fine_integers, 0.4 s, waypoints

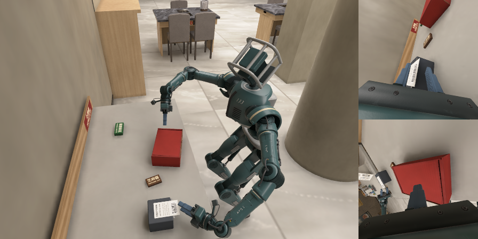R 538 -69 935, 16 59 -79, -22 -76 -61, 0. L 539 468 859, 66 -73 -16, -23 0 -97, 38. Base. Camera 658 1036 1810, -15 -78 -61, -98 19 -1
53812,-6891,93526,-24654,3390,-1029,0,53898,46807,85858,-9426,19347,-17629,3817,0,0,0

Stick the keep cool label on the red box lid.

54182,-7318,93626,-24660,3389,-1035,0,55826,46709,85839,-9437,19350,-17613,3817,-3,-1,0
